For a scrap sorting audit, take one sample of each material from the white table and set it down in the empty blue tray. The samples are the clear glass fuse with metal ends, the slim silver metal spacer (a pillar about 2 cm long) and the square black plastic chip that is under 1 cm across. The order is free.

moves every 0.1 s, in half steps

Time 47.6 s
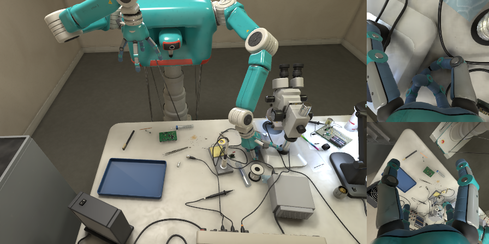C545 R457596434499600500600501502126t500427623i572500623m500572623r428500623e393570448 L572688391543589485476496403004t500516612i596500608m500498612r517500579e571593449

hold
hold
hold
hold
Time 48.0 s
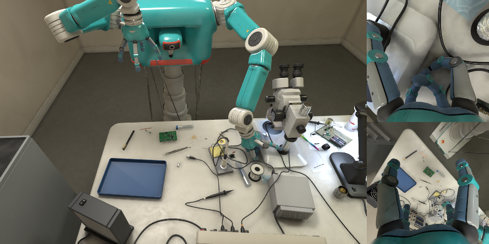C545 R457596434499600500600501502126t500427623i572500623m500572623r428500623e393570448 L572688391543589485476496403005t500516612i596500608m500498612r517500579e571593449

Lm500504500
hold
hold
Lm500501500
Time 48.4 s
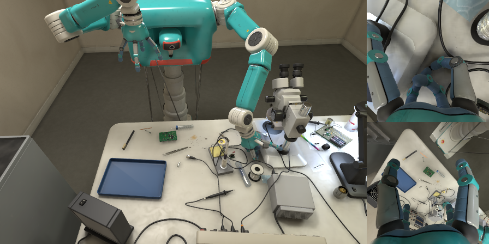C545 R457596434499600500600501502126t500427623i572500623m500572623r428500623e393570448 L572688391543589485476496403003t500517612i596500608m500501612r517500579e571593449

hold
hold
hold
Lm500500501
Lt500502502
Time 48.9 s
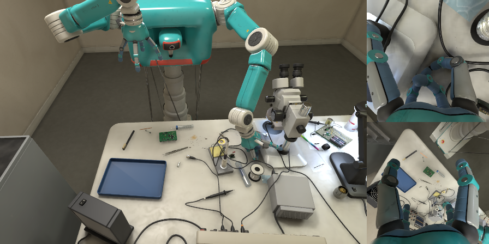C545 R457596434499600500600501502126t500427623i572500623m500572623r428500623e393570448 L572688391543589485476496403003t500516612i596500608m500500612r517500579e571593449

hold
hold
hold
L502500500
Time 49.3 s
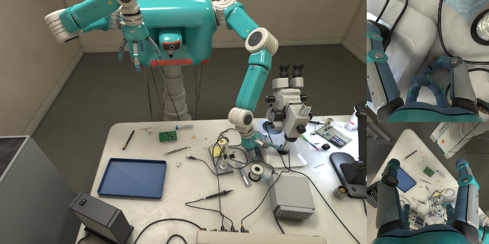C545 R457596434499600500600501502126t500427623i572500623m500572623r428500623e393570448 L572688391543589485476496403003t500517613i596500608m500500612r517500579e571593449

L502498500
L502496500
L502494502
L502492502t500501500m500503499
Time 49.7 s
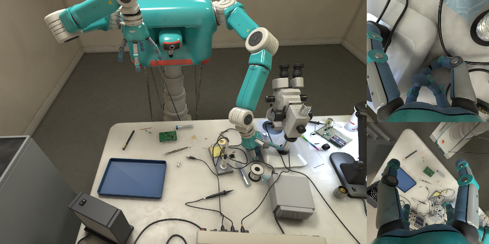C545 R457596434499600500600501502126t500427623i572500623m500572623r428500623e393570448 L572687391543589486476496403004t500518614i596500608m500500613r517500579e571593450

L500490502t500500499
L498488502t500499500
L498486502
L498484502
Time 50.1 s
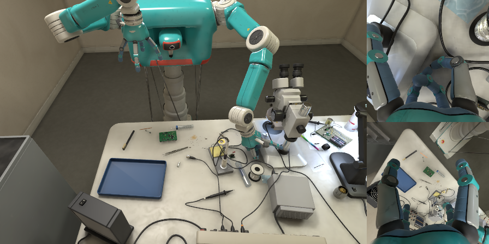C545 R457596434499600500600501502126t500427623i572500623m500572623r428500623e393570448 L572686391544589486476496403001t500518614i596500608m500503612r517500579e572591450

L496482501
L494480501
L494482501
L498488502
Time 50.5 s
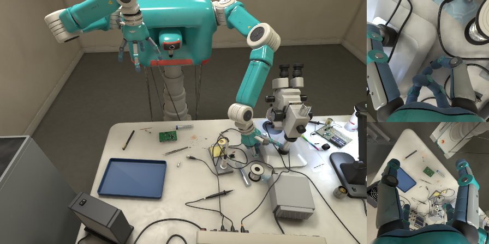C545 R457596434499600500600501502126t500427623i572500623m500572623r428500623e393570448 L570682391543589486476496403001t500517614i596500608m500503612r517500579e572589450

hold
hold
hold
L502500500502498500500
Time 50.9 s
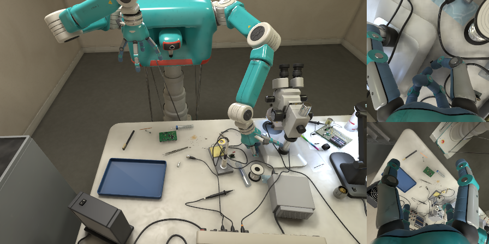C545 R457596434499600500600501502126t500427623i572500623m500572623r428500623e393570448 L571682391543589486476496403001t500517614i596500608m500503612r517500579e572588450

L504506501504498501500
L506510501504500501500
L506510501504500501500
L504512503504500501500
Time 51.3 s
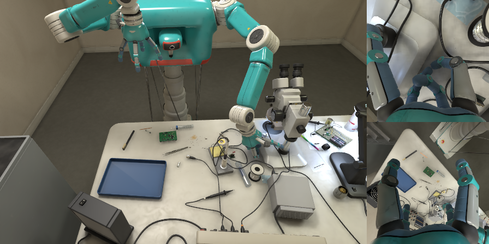C545 R457596434499600500600501502126t500427623i572500623m500572623r428500623e393570448 L572684391543590489477499403001t500517614i596500608m500503612r517500579e571591449

L502510500
L502508500
L500508502
L500506502
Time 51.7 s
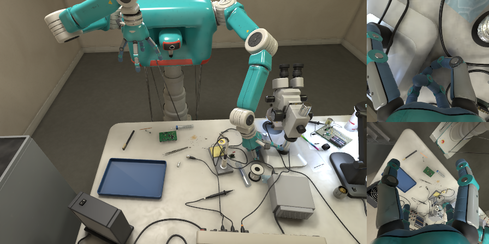C545 R457596434499600500600501502126t500427623i572500623m500572623r428500623e393570448 L572687391543590490477500403000t500517614i596500608m500503612r517500579e571594449

L500504502
hold
hold
hold
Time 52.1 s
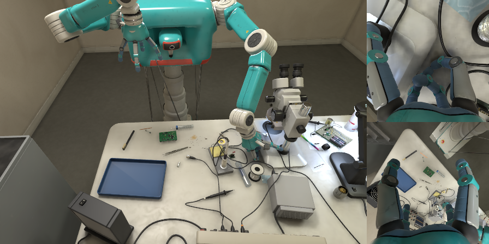C545 R457596434499600500600501502126t500427623i572500623m500572623r428500623e393570448 L572687390543590489477500403000t500517614i596500608m500505610r517500579e570594449

L499500504t500501500
L497500508m500497502
L497500510
L497500510
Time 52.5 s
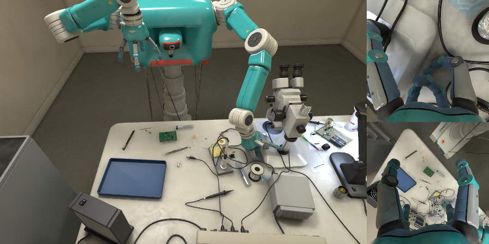C545 R457596434499600500600501502126t500427623i572500623m500572623r428500623e393570448 L571687391543590489477500403000t500518614i596500608m500505610r517500579e571594449

L496500512502498500500
L496500512m500498502
L494500511
L494500511
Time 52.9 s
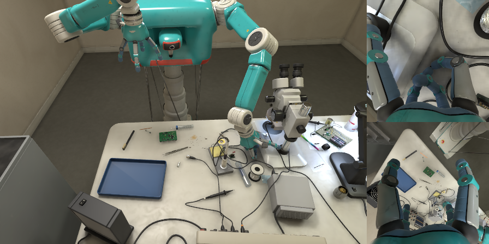C545 R457596434499600500600501502126t500427623i572500623m500572623r428500623e393570448 L570687393543590490477500403000t500518614i596500608m500504610r517500579e571593449

hold
Lt500499500
hold
hold
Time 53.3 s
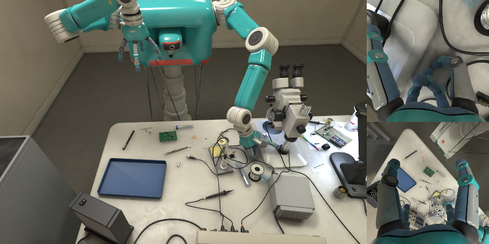C545 R457596434499600500600501502126t500427623i572500623m500572623r428500623e393570448 L570687394543590490478500403000t500518614i596500608m500504610r517500579e571592449

L499500506
L499500510500502500500
L496500512500504500500t500501500
L496500514500504500500
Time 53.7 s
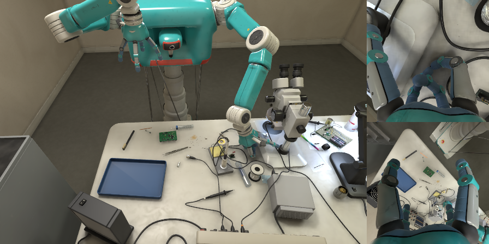C545 R457596434499600500600501502126t500427623i572500623m500572623r428500623e393570448 L569687395543590490476500403000t500517614i596500608m500505610r517500579e572592450

L494500515500504500500
L494500515500506500500
L494500515500506500500
L494500515500504500500
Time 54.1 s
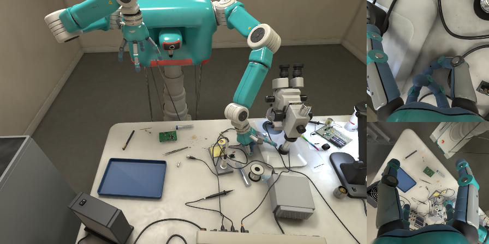C545 R457596434499600500600501502126t500427623i572500623m500572623r428500623e393570448 L568687397542590488472500404000t500518613i596500608m500505610r517500579e573590450

L493500517500504500500
L493500517502506500500
L496500516502506500500t500499500m500498502
L496500514500504500500
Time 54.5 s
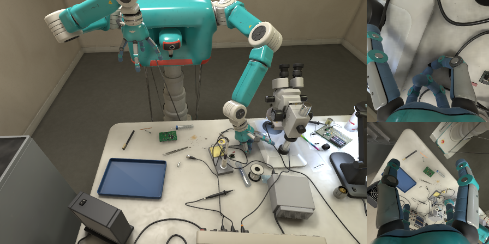C545 R457596434499600500600501502126t500427623i572500623m500572623r428500623e393570448 L566688400542590486469500405001t500518613i596500608m500504611r517500579e574588450

L496500512
L497498510500502500500
L497490508t500501501
L495478503
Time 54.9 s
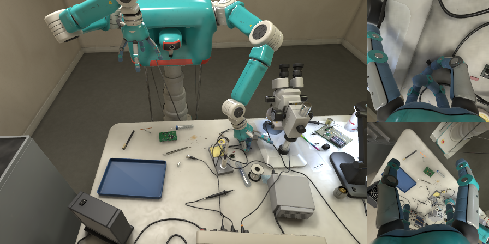C545 R457596434499600500600501502126t500427623i572500623m500572623r428500623e393570448 L566687402541590486467500406001t500517613i596500608m500503611r517500579e574587450

L488462496502506502500
L479450493504512503500
L475444492507516505500
L475442490507518507500
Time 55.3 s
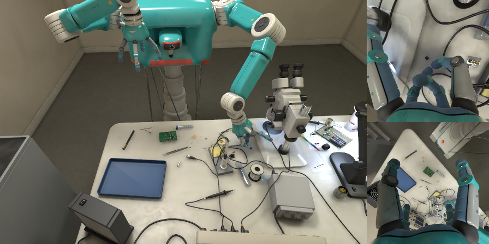C545 R457596434499600500600501502126t500427623i572500623m500572623r428500623e393570448 L562678400538591485460502408001t500518614i596500608m500503611r517500579e575580451

L483452493505516505500
L488464496504510503500
L492480497502506502500
L498492500
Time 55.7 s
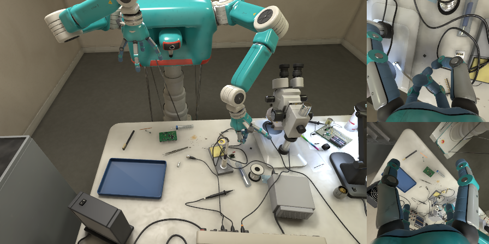C545 R457596434499600500600501502126t500427623i572500623m500572623r428500623e393570448 L558670399534593485452503412002t500518614i596500608m500503611r517500579e576576452

hold
hold
hold
R500494502 Le492496497
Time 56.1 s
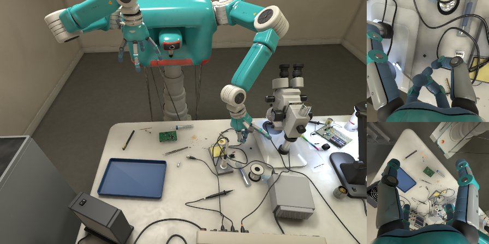C545 R457596434499600500600501502126t500427623i572500623m500572623r428500623e393570448 L559670399534593485452503412001t500518614i596500608m500503611r517500579e576576452

R500486502
R500478502e505496497 Le490494497
R499472504e507492497 L500500502e490496497
R500468502e504482499 Le490494497
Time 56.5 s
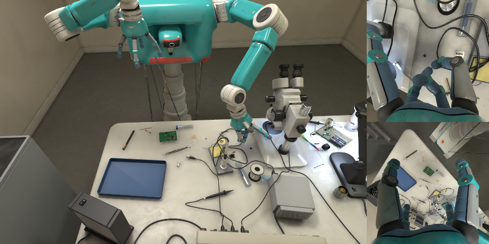C545 R457591434499600500600501502126t500427623i572500623m500572623r428500623e394568448 L559670399534593485452503412001t500518614i596500608m500503611r517500579e575574451

R500466502e504476501 Le493494495
R502460502e504470501 Le490492497
R499460504e502468500 Le490496497
R500458502e500462502 Le488492496
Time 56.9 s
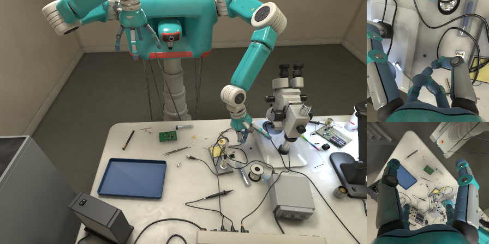C545 R457584434499600500600501502126t500427623i572500623m500572623r428500623e395562448 L559671399534593485452503412002t500518614i596500608m500503611r517500579e573572451

R500460502e500462502 L500498502e488494498
R500462502e500462502 Le488494498
R500464502e500466502 Le490494499
R500470502e500472502 Le492496501
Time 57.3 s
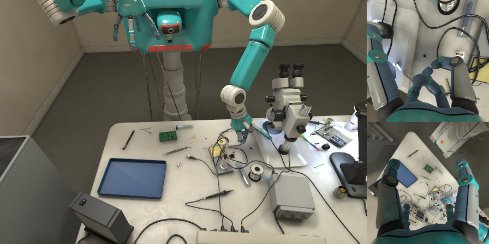C545 R457576434499600500600501502126t500427623i572500623m500572623r428500623e394553448 L559671399534593485452503412001t500518614i596500608m500503611r517500579e570570451

R500474502e500478500 L500494502e494496499
R500480502e500484500
R500488502e500492500
hold
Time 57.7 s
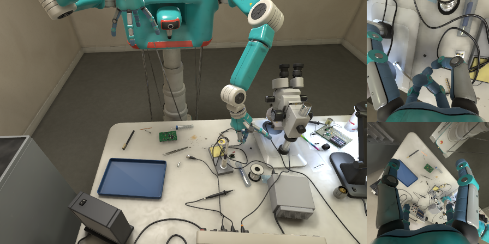C545 R457572434499600500600501502126t500427623i572500623m500572623r428500623e394550449 L559670399534593485452503412001t500518614i596500608m500503611r517500579e569570451

hold
hold
hold
L504500501506512501500t500496497m500483500r474500537
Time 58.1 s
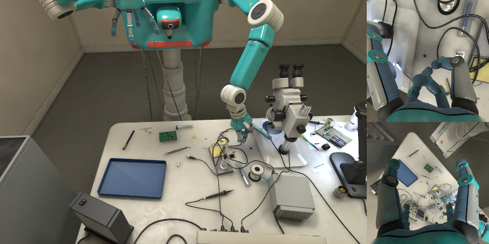C545 R457572433499600500600501502126t500427623i572500623m500572623r428500623e395550449 L559670399534593485451504413002t500518614i596500608m500503611r517500580e569570451

L508502501514524502500t500497497m500482500r417500546
L508504501516530504500r390500526
L506502501515532506500
L506500501515532506500
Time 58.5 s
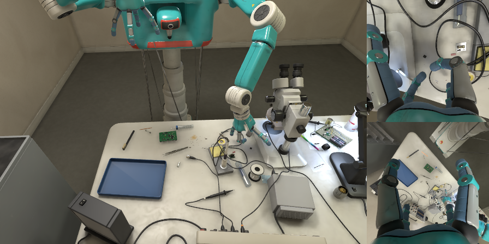C545 R457572433499600500600501502126t500427623i572500623m500572623r428500623e395550449 L560672399528595489432511427015t500514611i596500608m500486611r417500619e572571451

L506502501513532506500
L506502503513532506500r491500493
L506500501513532506500
L506502501513532508500
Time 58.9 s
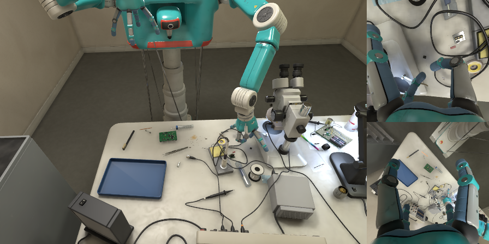C545 R457572433499600500600501502126t500427623i572500623m500572623r428500623e395550449 L561673399521598493416514447016t500515611i596500608m500485611r405500610e575573453

L506502501511532508500
L506502501511532508500
L506502501511532508500
L506502501509532507500
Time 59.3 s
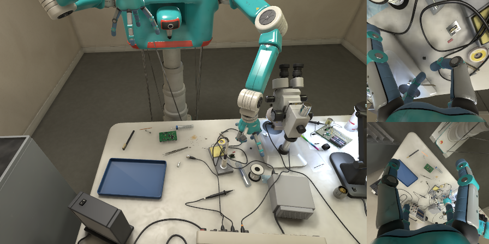C545 R457572433499600500600501502126t500427623i572500623m500572623r428500623e395550449 L562674399514599497405512470016t500515611i596500608m500485611r405500610e577576454

L508502501509532509500
L508502501509532509500
L508502501507528507500
L504502503503518505500
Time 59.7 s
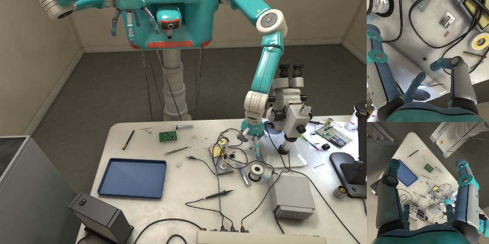C545 R457572433499600500600501502126t500427623i572500623m500572623r428500623e395550449 L564675399508600500401508492016t500515611i596500608m500485611r405500610e579580455

hold
hold
hold
Le493492495
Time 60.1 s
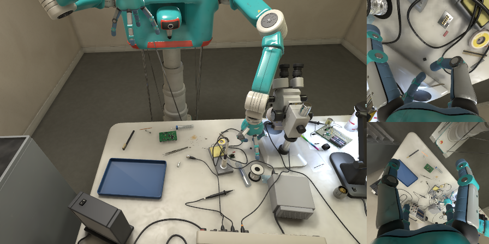C545 R457572433499600500600501502126t500427623i572500623m500572623r428500623e395550449 L564676399507600500400507493016t500515611i596500608m500485611r405500610e579580455

Le483482489
Le481480489
Le481484489
L500498502
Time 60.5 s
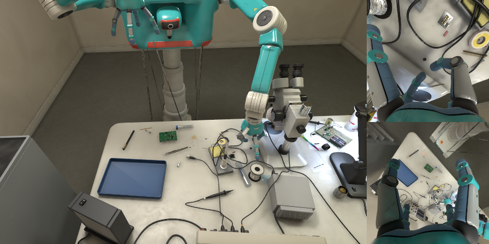C545 R457572433499600500600501502126t500427623i572500623m500572623r428500623e395550449 L564675399507600500400507493016t500515611i596500608m500485611r405500610e576576453

hold
hold
L504506503502500500500
L508516503
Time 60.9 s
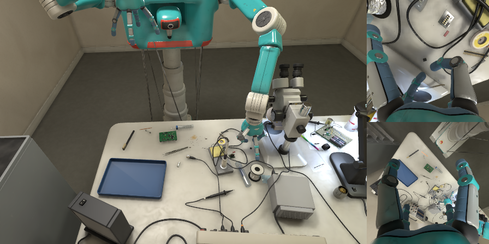C545 R457572434499600500600501502126t500427623i572500623m500572623r428500623e395550449 L564677399507600500400507493016t500515611i596500608m500485611r405500610e575577453

L510524501502500502500
L510526499
L508528501
L506526501
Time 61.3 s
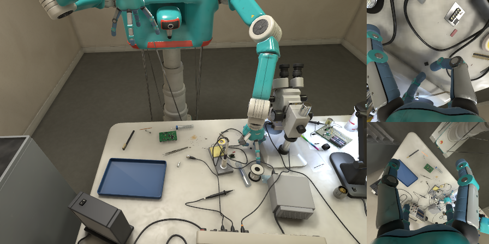C545 R457572433499600500600501502126t500427623i572500623m500572623r428500623e395550449 L566683399506600501400506493016t500515611i596500608m500485611r405500610e574584454

L504522501
L504520503
L502514502
L500510500
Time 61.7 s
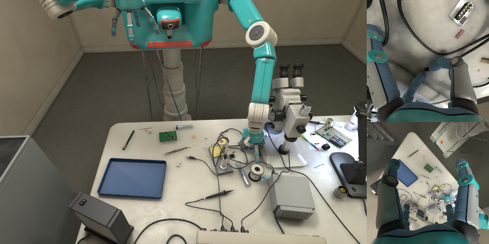C545 R457572433499600500600501502126t500427623i572500623m500572623r428500623e395550449 L567688398506600501400506493016t500515611i596500608m500485611r405500610e571589455

hold
hold
L502498502
hold
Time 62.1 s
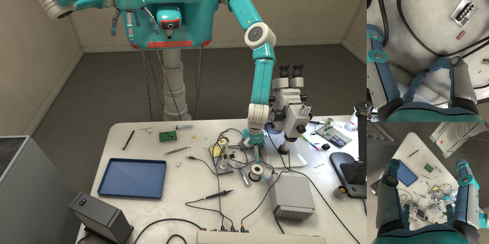C545 R457572433499600500600501502126t500427623i572500623m500572623r428500623e395550449 L567688398506600501400506493016t500515611i596500608m500486611r405500610e571590455

hold
L500500502
L498502502
hold
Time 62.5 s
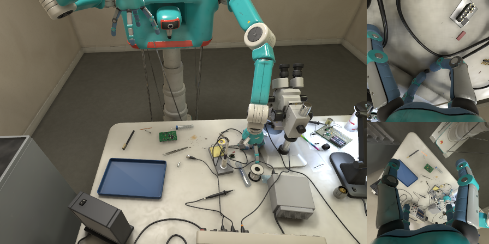C545 R457572434499600500600501502126t500427623i572500623m500572623r428500623e395550449 L566688398507600501400507493015t500514610i596500608m500486611r405500610e570590455

Lt500500501
hold
Lt500501502m500498501
hold
L500500502500500502500t500496501m500504500
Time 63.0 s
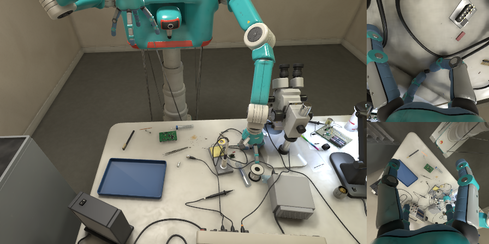C545 R457572434499600500600501502126t500427623i572500623m500572623r428500623e395550449 L566688398506600501400506493014t500514610i596500608m500486611r405500610e570591455

Lm500505500
L502502502499500504500t500496501
Lt500496501m500505500
L499500504500500502500t500501501m500501500
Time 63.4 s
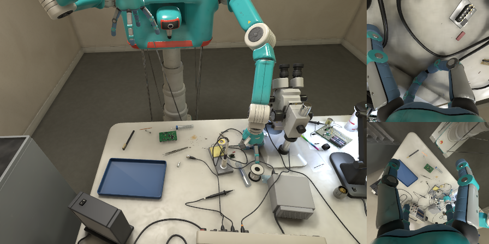C545 R457572434499600500600501502126t500427623i572500623m500572623r428500623e395550449 L566689398504600500400504493006t500509610i596500608m500490611r405500610e571591455

Lt500500499i499500501m500503498r500500499
Lt500499498i497500503m500505496r503500502
Li495500504r505500504
L498500502t500498499i495500504m500505497r505500504
